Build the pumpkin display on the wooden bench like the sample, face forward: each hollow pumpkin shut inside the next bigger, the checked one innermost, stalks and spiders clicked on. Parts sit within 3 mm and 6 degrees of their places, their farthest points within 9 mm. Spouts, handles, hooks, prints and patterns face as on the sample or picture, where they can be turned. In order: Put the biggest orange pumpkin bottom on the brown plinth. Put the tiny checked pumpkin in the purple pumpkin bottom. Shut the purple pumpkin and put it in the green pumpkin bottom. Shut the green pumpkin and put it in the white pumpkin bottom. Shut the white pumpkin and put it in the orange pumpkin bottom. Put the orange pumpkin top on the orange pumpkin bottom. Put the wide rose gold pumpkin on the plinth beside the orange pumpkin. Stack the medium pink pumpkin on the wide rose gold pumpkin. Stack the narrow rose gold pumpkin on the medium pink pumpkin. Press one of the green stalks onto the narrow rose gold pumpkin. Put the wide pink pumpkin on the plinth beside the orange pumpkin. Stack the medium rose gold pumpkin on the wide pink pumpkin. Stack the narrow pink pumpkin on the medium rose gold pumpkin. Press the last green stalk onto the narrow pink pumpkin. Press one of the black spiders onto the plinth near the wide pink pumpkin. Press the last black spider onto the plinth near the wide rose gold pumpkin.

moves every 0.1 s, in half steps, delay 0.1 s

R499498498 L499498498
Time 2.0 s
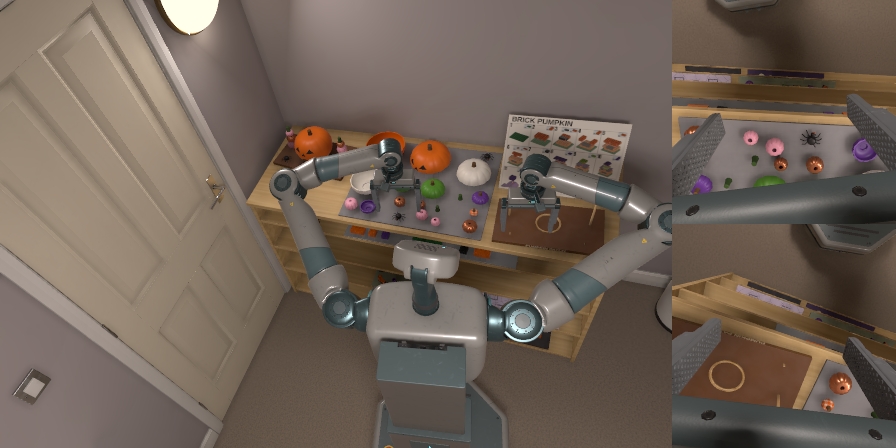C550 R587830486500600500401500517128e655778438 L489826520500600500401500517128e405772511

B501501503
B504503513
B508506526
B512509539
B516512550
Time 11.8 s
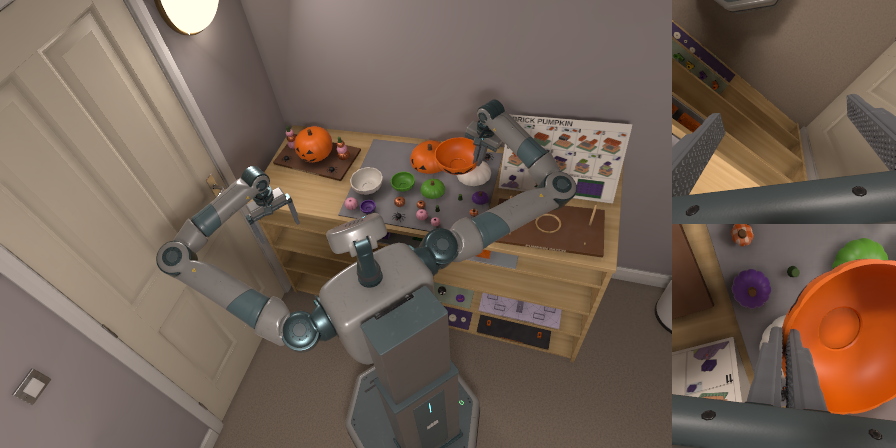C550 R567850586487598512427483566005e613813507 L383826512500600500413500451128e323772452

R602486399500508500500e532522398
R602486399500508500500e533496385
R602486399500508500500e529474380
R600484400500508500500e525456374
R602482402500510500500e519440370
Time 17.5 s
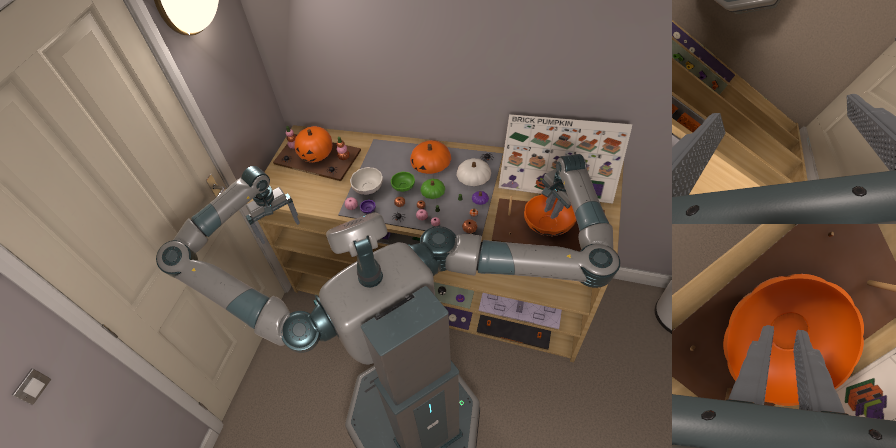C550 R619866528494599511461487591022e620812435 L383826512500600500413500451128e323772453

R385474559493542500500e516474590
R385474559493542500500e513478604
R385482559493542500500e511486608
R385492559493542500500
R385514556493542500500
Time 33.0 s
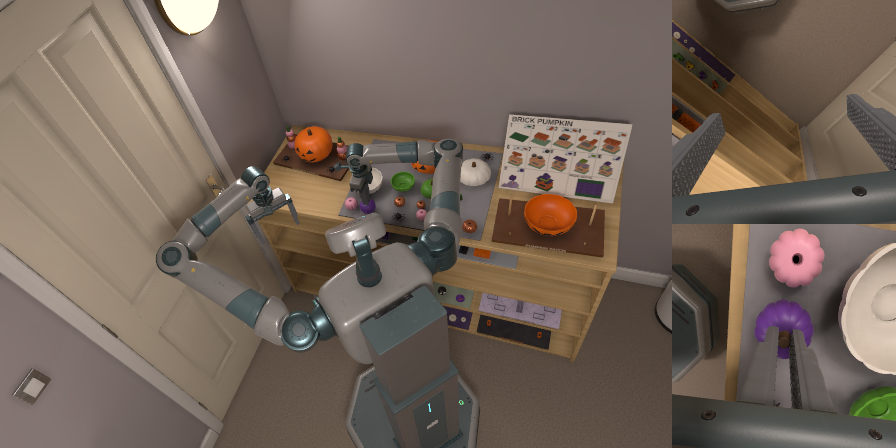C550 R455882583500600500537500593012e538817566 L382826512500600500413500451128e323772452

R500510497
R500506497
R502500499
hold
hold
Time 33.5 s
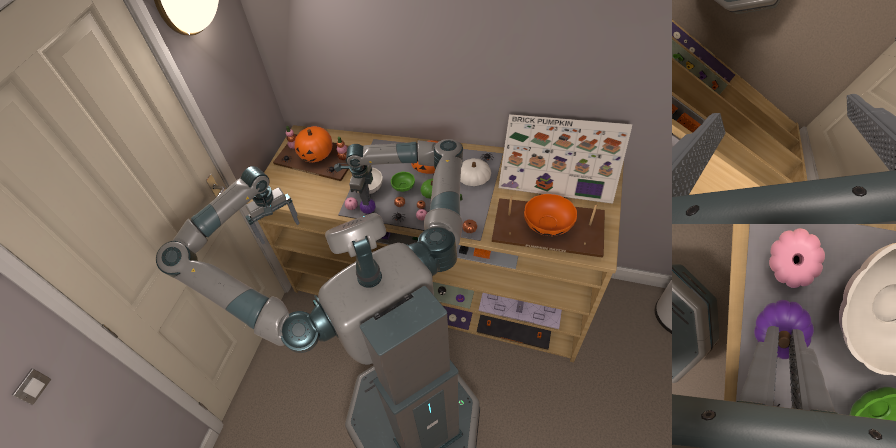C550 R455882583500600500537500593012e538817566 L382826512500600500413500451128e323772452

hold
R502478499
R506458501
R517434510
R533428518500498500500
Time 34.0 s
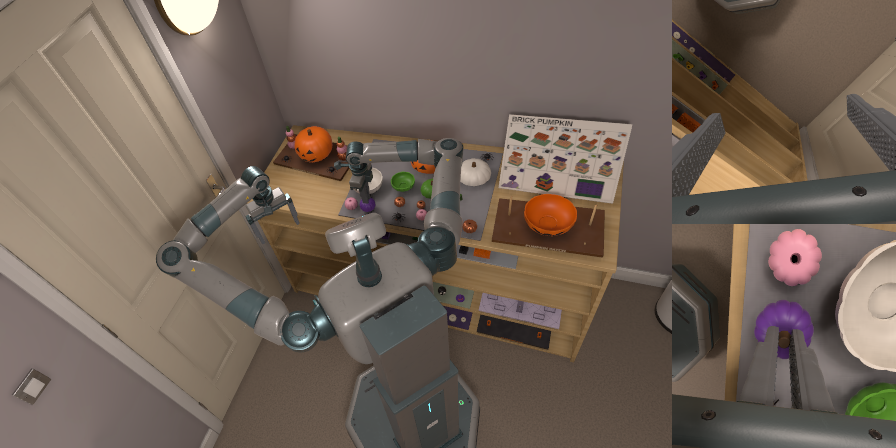C550 R455878583500600500537500593012e538816566 L382826512500600500413500451128e323772452

R544434527
R548448529500498500500
R553462533500498500500
R560472538
R576480546500498500500e545488487
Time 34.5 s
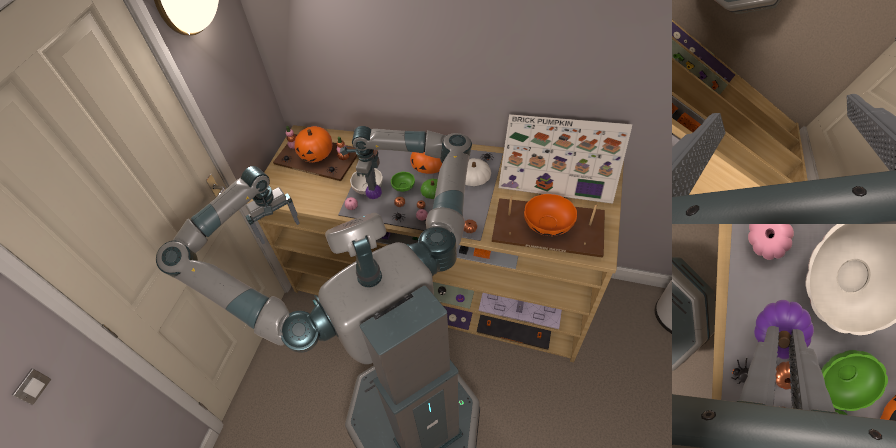C550 R465867589500600500535500594012e545810565 L382826512500600500413500451128e323772452

R588488557502496499500e549490482
R599496564502496499500e555496480
R600504563502496499500e546500482
R591506558
R578508550502498499500
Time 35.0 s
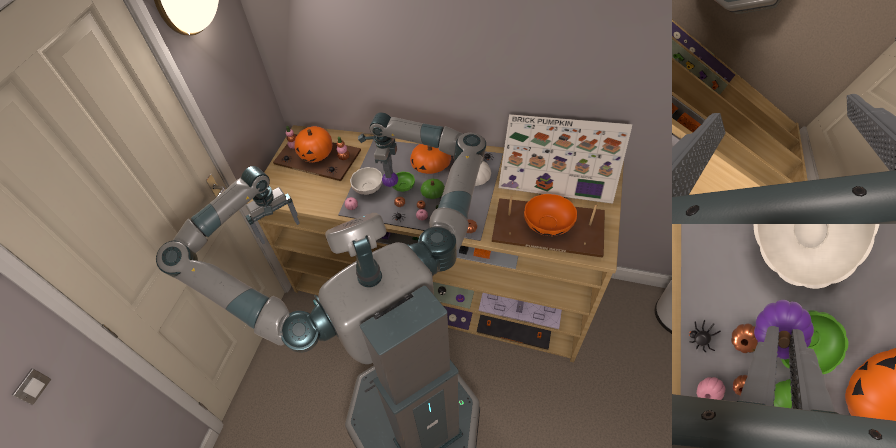C550 R484866602500600500533500594012e556809561 L383826512500600500413500451128e323772452

R559508537
R540510525502498499500
R521506512
hold
R502498499500500500500
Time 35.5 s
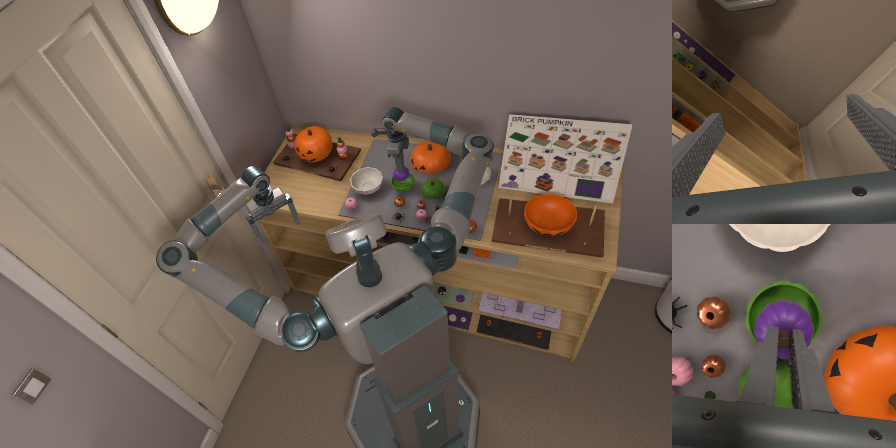C550 R494868610500600500532500595012e562809558 L383826512500600500413500451128e323772452

hold
hold
R499522496
R501544494
R501560494
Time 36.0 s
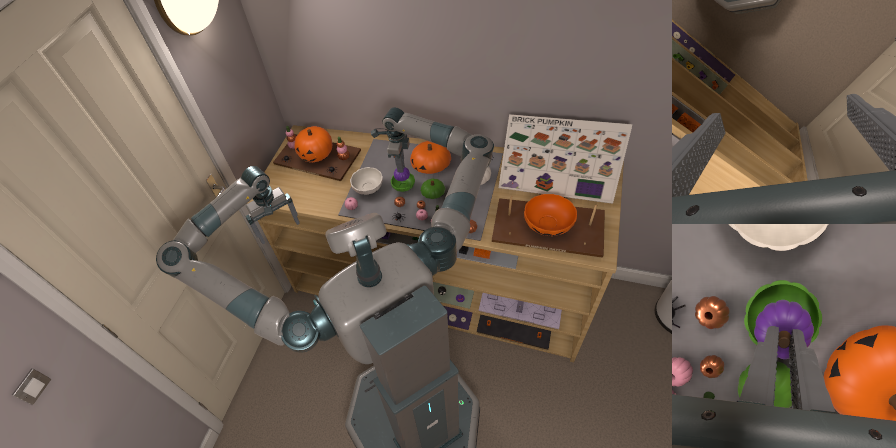C550 R494870610500600500532500595012e562810558 L383826512500600500413500451128e323772452

R499556496
R499544496
R499532496
hold
hold
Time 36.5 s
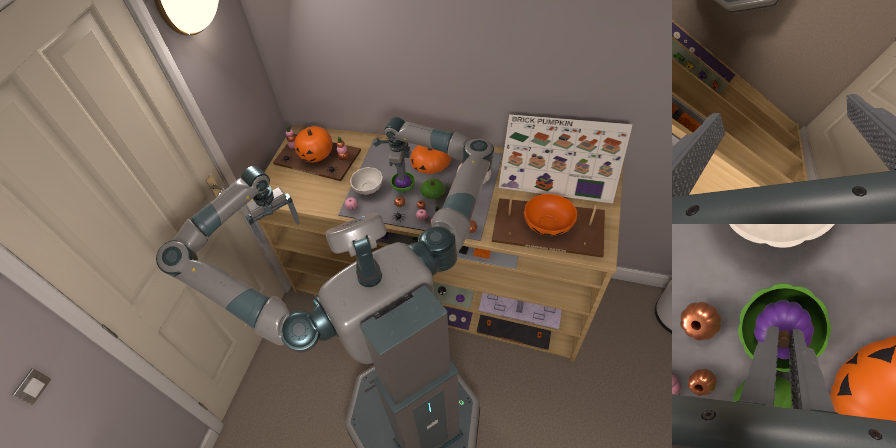C550 R494881609500600500532500595012e562814558 L383826512500600500413500451128e323772452

hold
R499500498500500500512
hold
hold
hold
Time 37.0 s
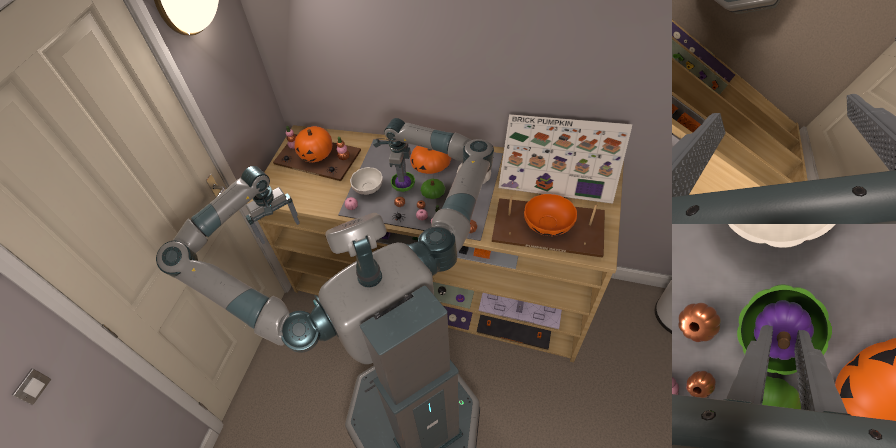C550 R494881609500600500532500595024e562815558 L383826512500600500413500451128e323772452

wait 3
R502476496
R505458494
R519450489
R539458482
R558472475
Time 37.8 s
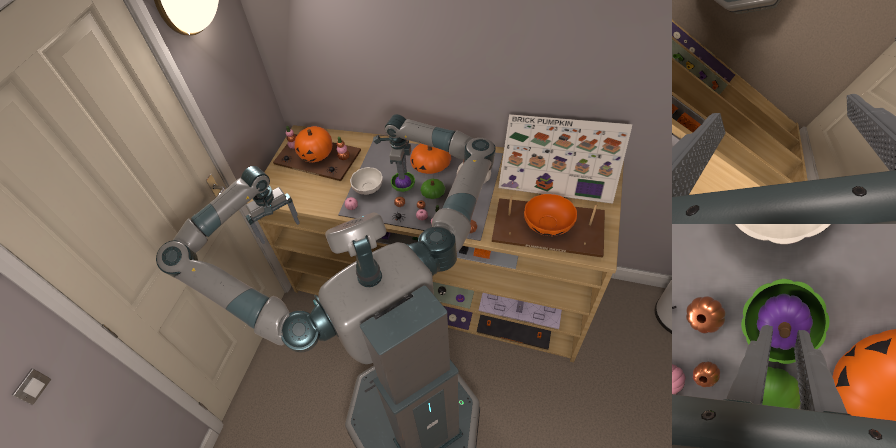C550 R496876608500600500532500595024e563813557 L382826512500600500413500451128e323772452

R574484469
R582494463
R586500462500500500508
R586502462
R580504464
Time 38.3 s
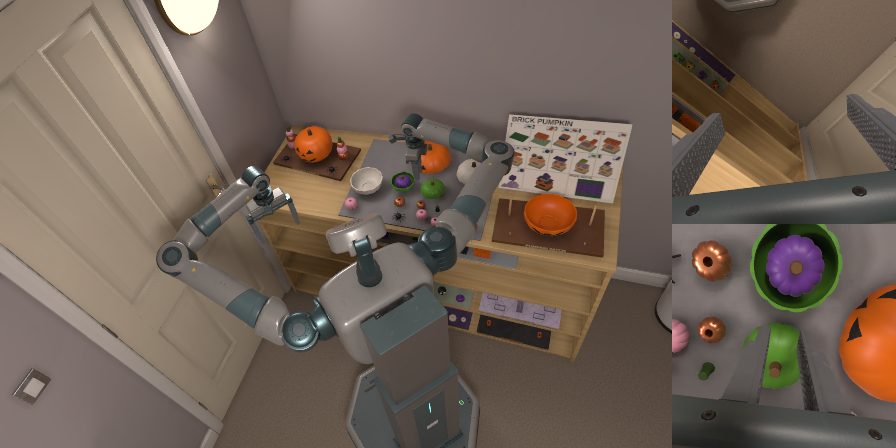C550 R512874602500600501532499595033e577812549 L383826512500600500413500451128e323772452

R567504469
R550502476
R528500487
R513498493
hold
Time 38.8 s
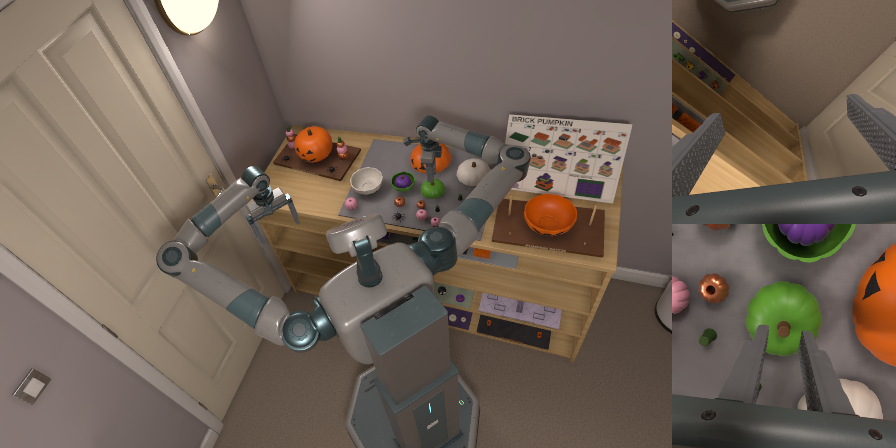C550 R524875598500600501532499595032e588812541 L383826512500600500413500451128e323772452

hold
hold
R498518497
R498538497
R498550497498498501500
R499544498
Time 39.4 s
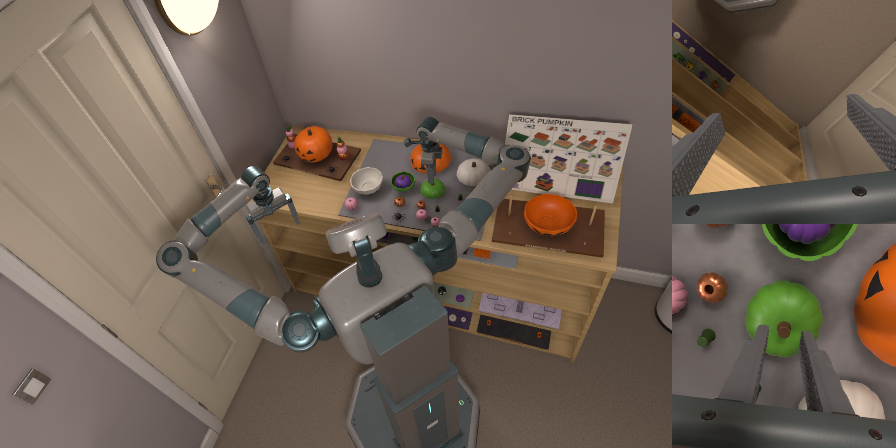C550 R524877597500600500532500595032e588812541 L383826512500600500413500451128e323772452

R500528497
hold
hold
hold
R499496498502500499468
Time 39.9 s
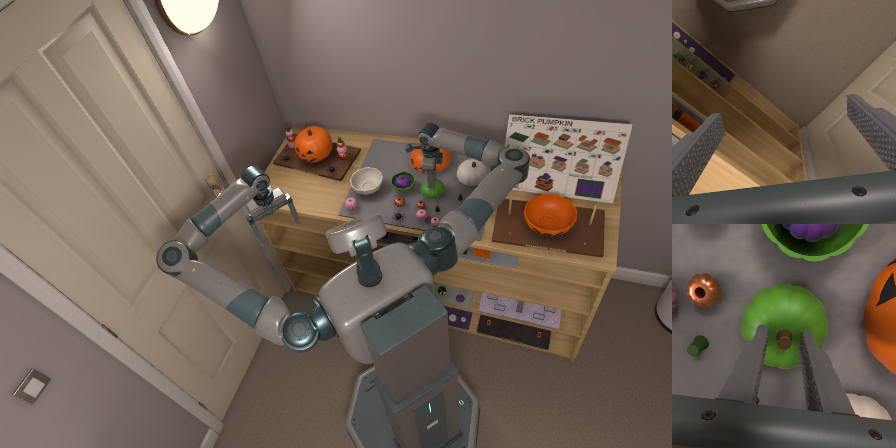C550 R524884597500600500531501595032e588814540 L383826512500600500413500451128e323772452

hold
hold
hold
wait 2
R499474498
R499448498e496482505
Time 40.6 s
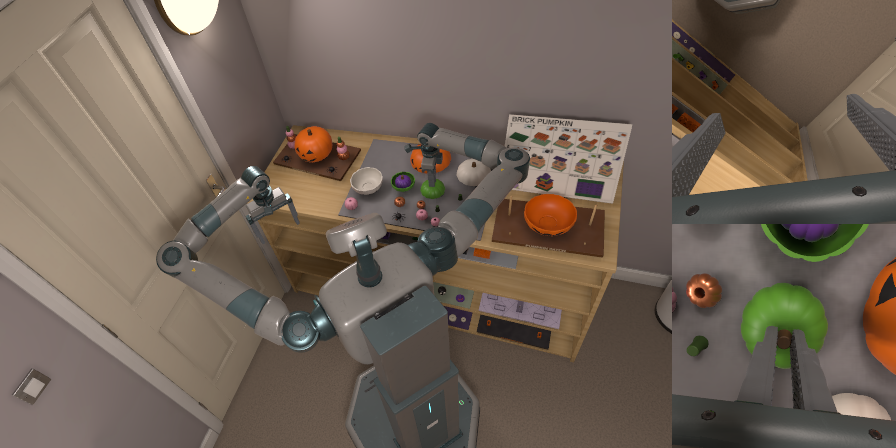C550 R524884597500600500531500595015e588814541 L383826512500600500413500451128e323772452

R493422500
R486414501
R476424505
R467442509
R459458515
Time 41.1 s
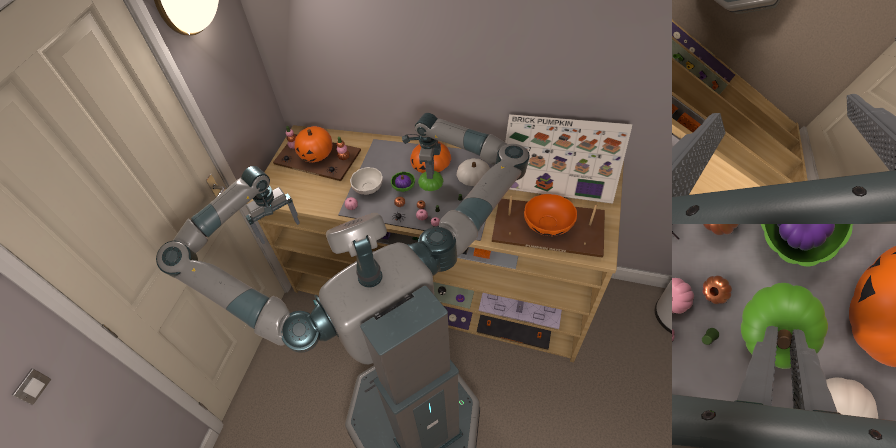C550 R522870598500600500531500595015e586810542 L383826512500600500413500451128e323772452

R447466519
R436468524
R426472527
R418480530
R420488529
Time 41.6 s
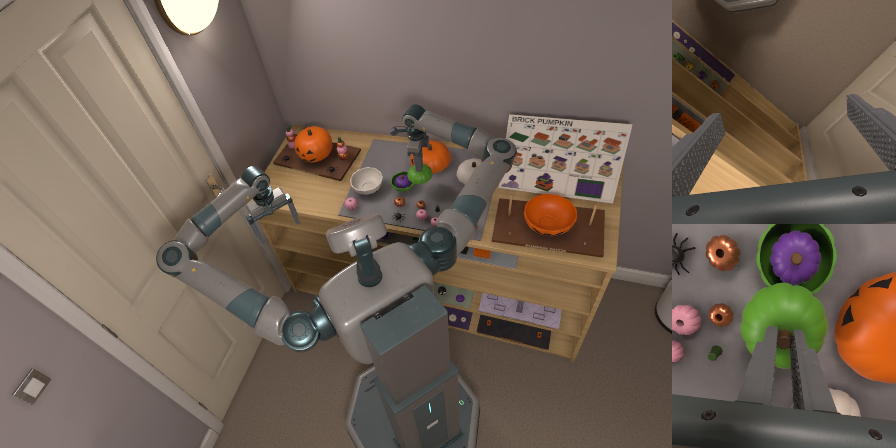C550 R511863603500600500531500595015e576808550 L383826512500600500413500451128e323772452

R433498524
R453504517
R476506508
hold
hold
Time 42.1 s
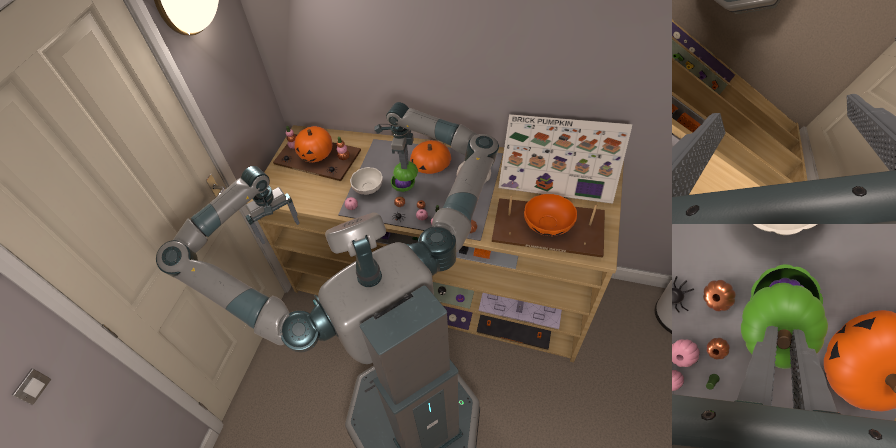C550 R498863608500600500531500595015e565809557 L382826512500600500413500451128e323772452

hold
R498496497
hold
hold
hold
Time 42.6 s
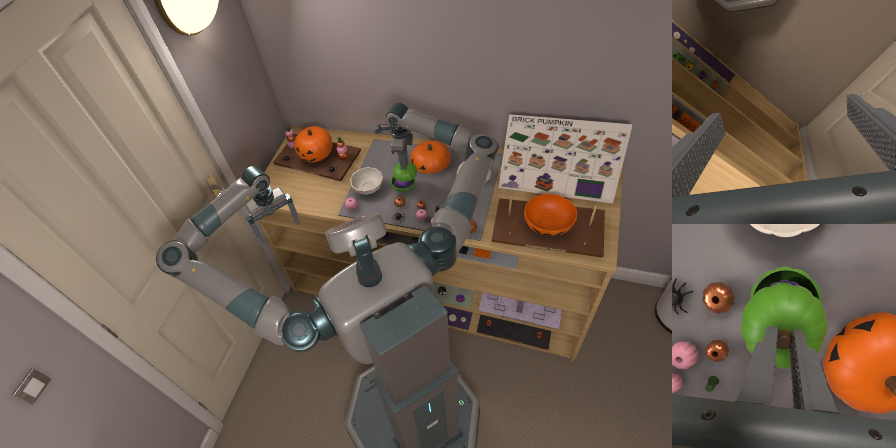C550 R498863608500600500531500595015e565809557 L383826512500600500413500451128e323772452

R498496497
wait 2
R488504501e486494505
R479514505e478498511
R476530505
R484544502
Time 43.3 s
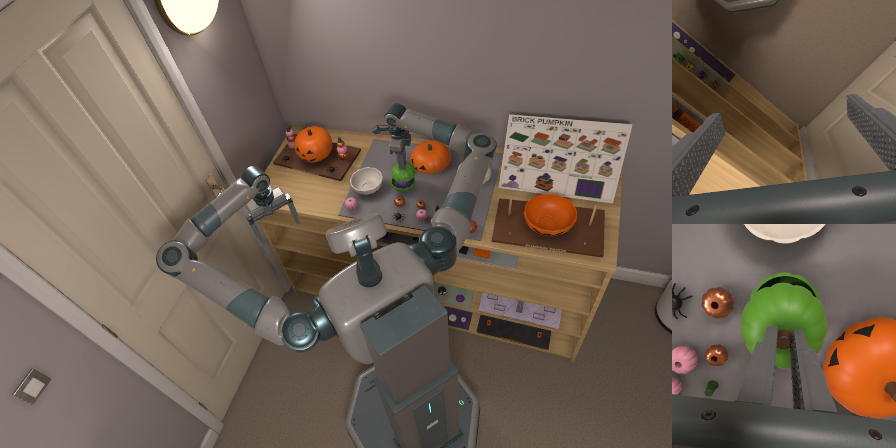C550 R496864609500600500531500595015e563808557 L383826512500600500413500451128e323772452

R493548500
R499542498
R500532497
R499524496
R498520497
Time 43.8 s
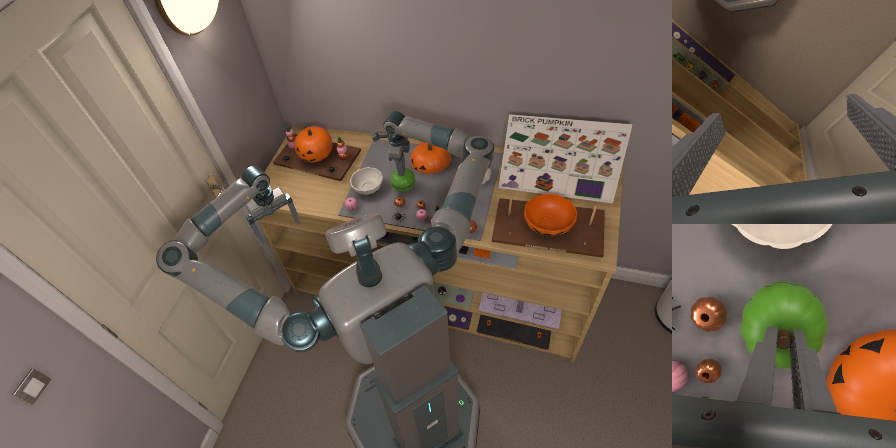C550 R494874609500600500531500595015e562812558 L383826512500600500413500451128e323772452

R498520497
hold
hold
R500504497
R500500497
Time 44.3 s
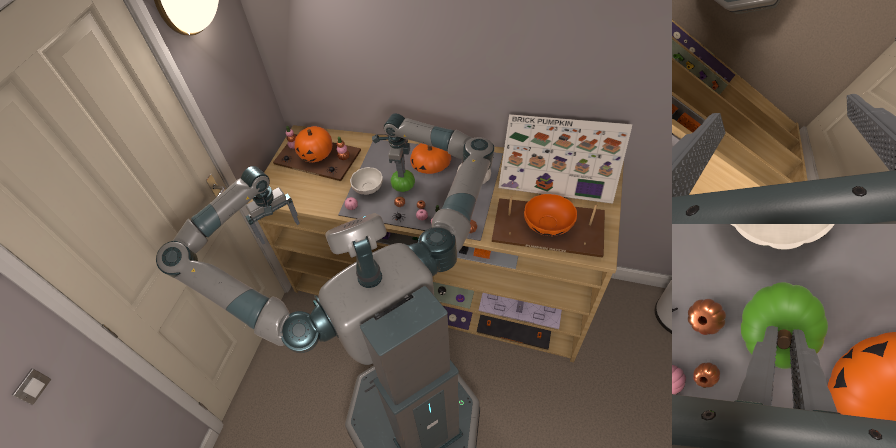C550 R494875609500600500531500595015e562813558 L383826512500600500413500451128e323772452

R500498497
hold
hold
R500476497
R500452497
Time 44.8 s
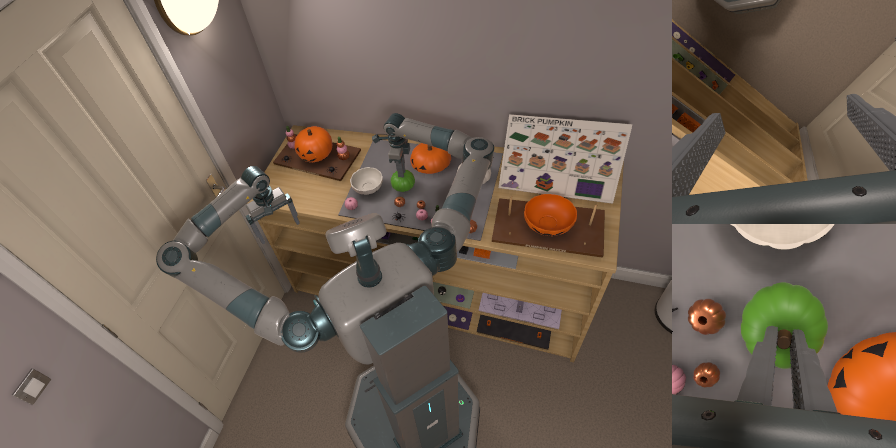C550 R494875609500600500531500595015e562813558 L383826512500600500413500451128e323772452

R496424498
R490412497
R480422500
R470442502
R458462503
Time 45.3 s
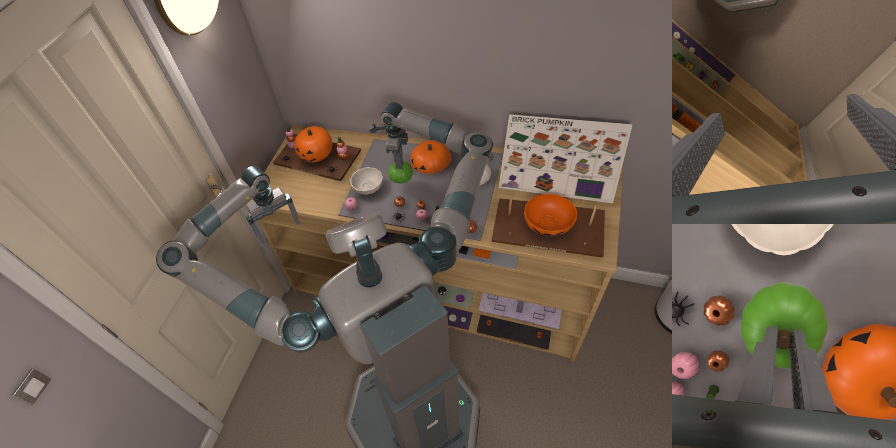C550 R493861609500600500531500595015e561808559 L383826512500600500413500451128e323772452

R443470507
R424478511
R402484514
R386492516
R381496517
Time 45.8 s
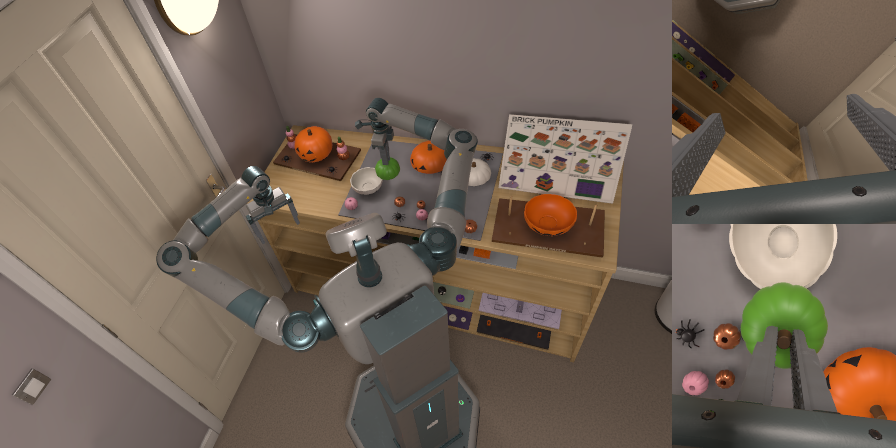C550 R478856612500600500531500595015e548805563 L383826512500600500413500451128e323772452

R392498514
R409498511
R433502506
R454506504
hold
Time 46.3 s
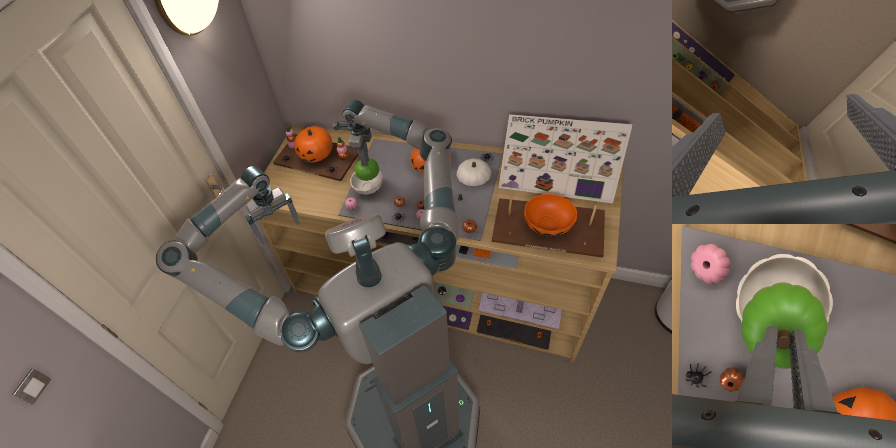C550 R457857615500600500531500595015e528804568 L382826512500600500413500451128e323772452

R490502500
hold
R500498497
hold
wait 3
R503498498
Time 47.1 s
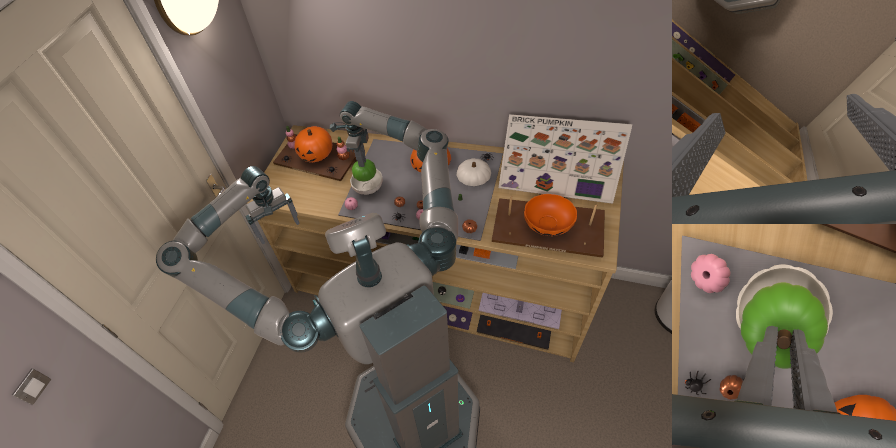C550 R455858615500600500531500595015e525805568 L382826512500600500413500451128e323772452

hold
hold
hold
R500516497
R500536497500502500500
R499558496
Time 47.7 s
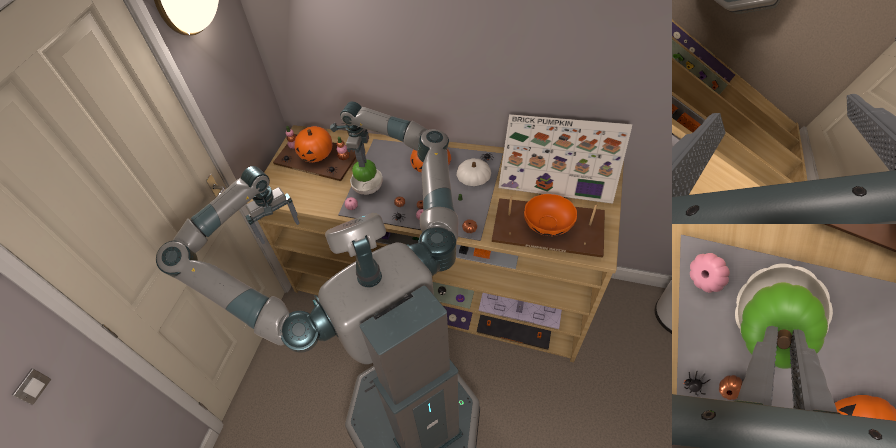C550 R455859615500600500531500595015e525805568 L382826512500600500413500451128e323772452

R500564497e498528501
R500558497
R500546497
R499530496
R499522496
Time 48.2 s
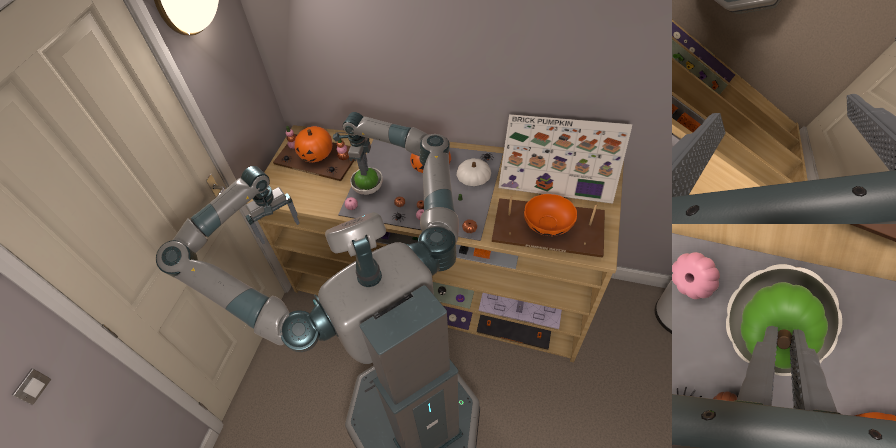C550 R455872615500600500532500595015e526810568 L382826512500600500413500451128e323772452

R500512497
hold
hold
hold
R500500497500500500512
hold
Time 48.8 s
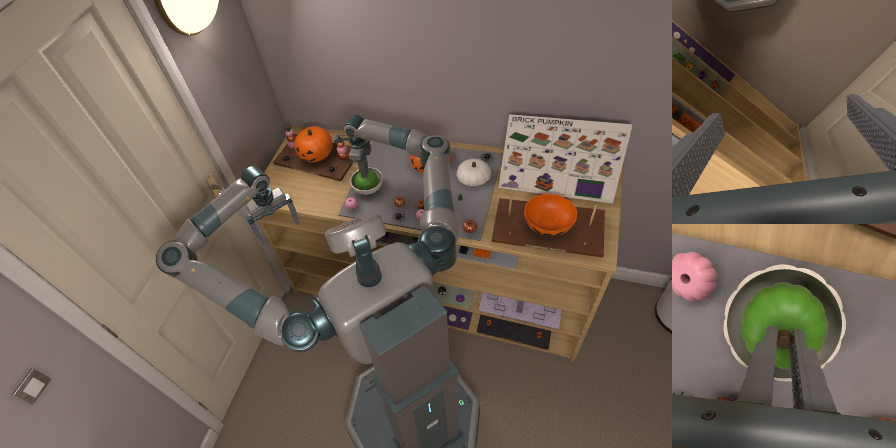C550 R455874615500600500532500595015e527812568 L382826512500600500413500451128e323772452

hold
hold
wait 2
R500476497
R508456497
R529446496
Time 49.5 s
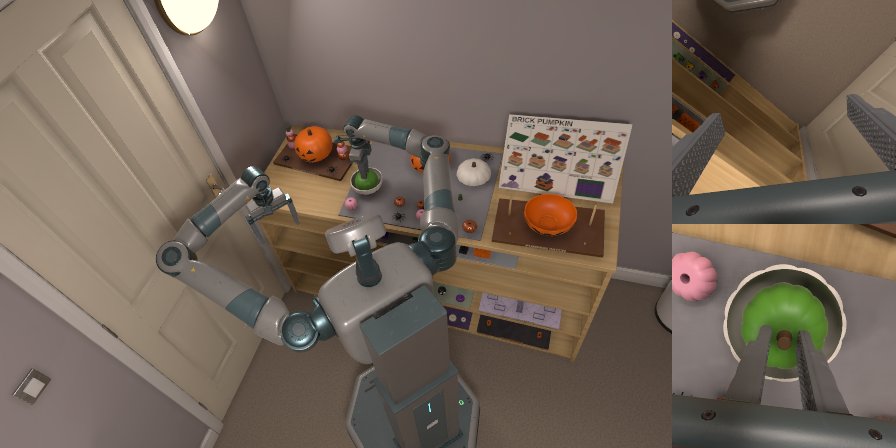C550 R456875615500600500532500595027e527812568 L382826512500600500413500451128e323772452

R558454495
R587468494
R607478494
R621486494
R631488494500500500507
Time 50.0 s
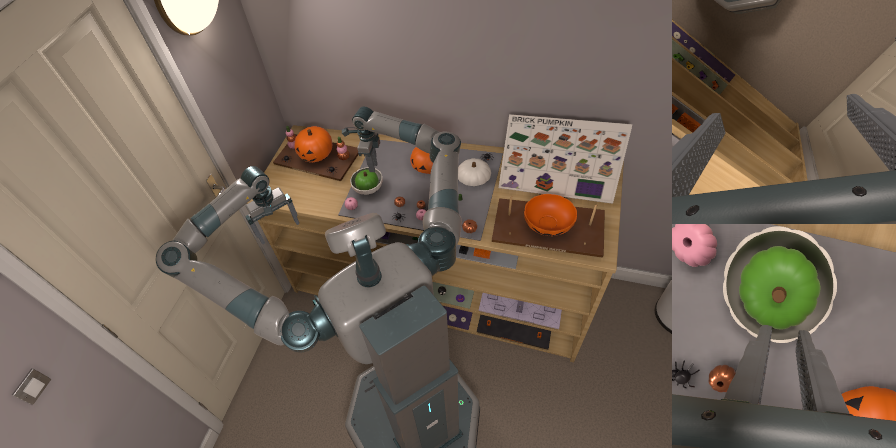C550 R466866615500600500532500595027e538808566 L382826512500600500413500451128e323772452

R636490493
R640492492
R639494491
R639494491
R637496492
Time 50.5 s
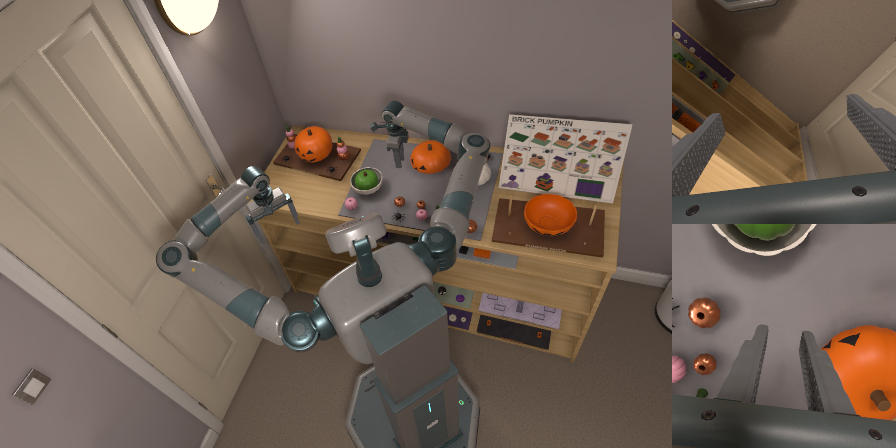C550 R497864614500600500532500595034e561809558 L383826512500600500413500451128e323772452

R639500494
R639504494
R639508494
R637510492
R637512492
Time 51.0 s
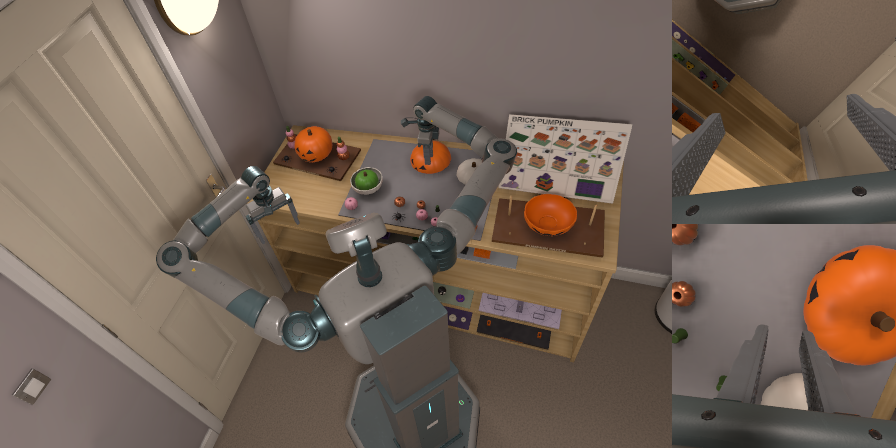C550 R527865614499600500532500595034e580809547 L383826512500600500413500451128e323772452

R637514492
R635516491
R626518493
R613516492
R590514494
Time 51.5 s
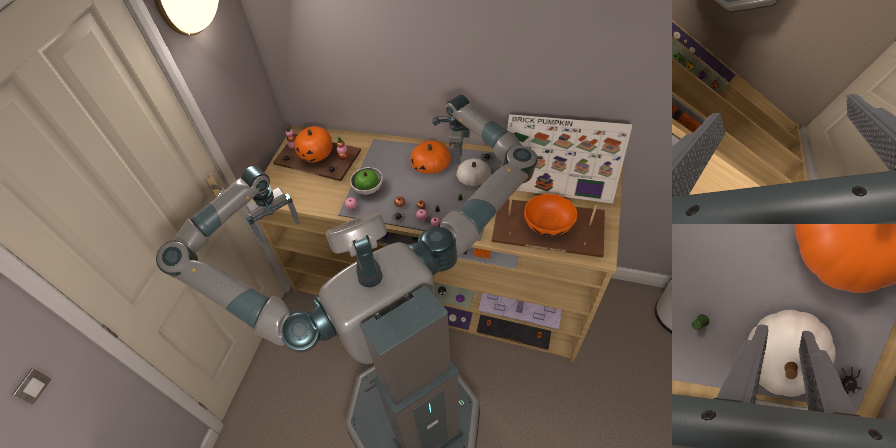C550 R553868613499600500532500595034e593810536 L383826512500600500413500451128e323772452

R565508495
R535504497
hold
R503498498
hold
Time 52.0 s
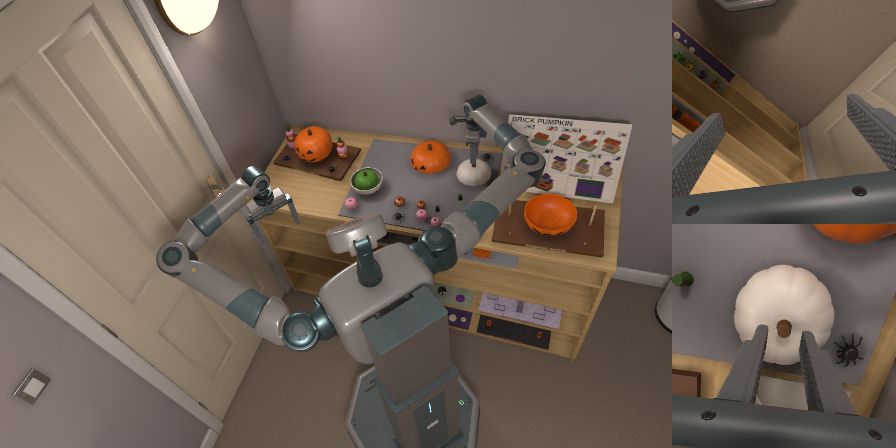C550 R569871612500600500532500595034e597810532 L383826512500600500413500451128e323772452

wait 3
R498496497
hold
hold
R498518497
R496538498
R498550497
R499544498
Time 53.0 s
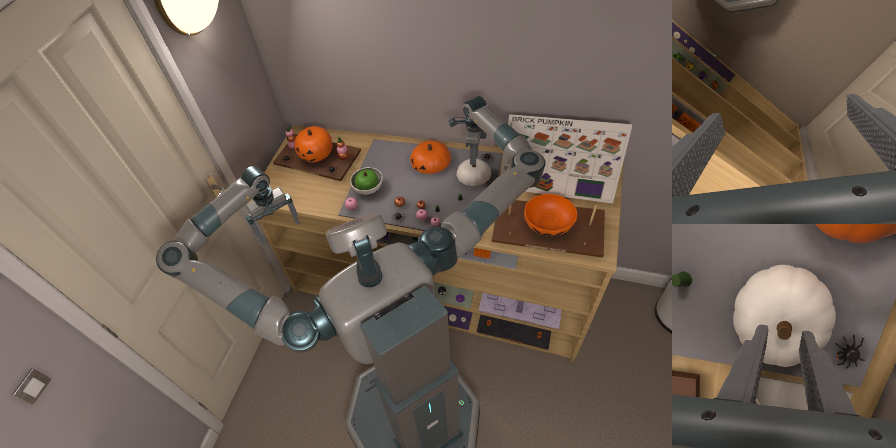C550 R569873612500600500532500595034e597811532 L383826512500600500413500451128e323772452

R499526498
hold
hold
hold
R500498497500500500466
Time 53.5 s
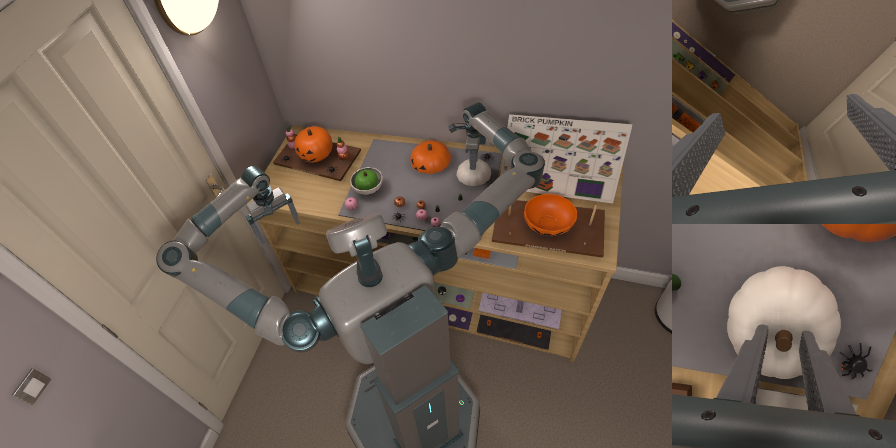C550 R569880612500600500532500595034e597812532 L383826512500600500413500451128e323772452

hold
hold
hold
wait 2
R498476497
R490454497
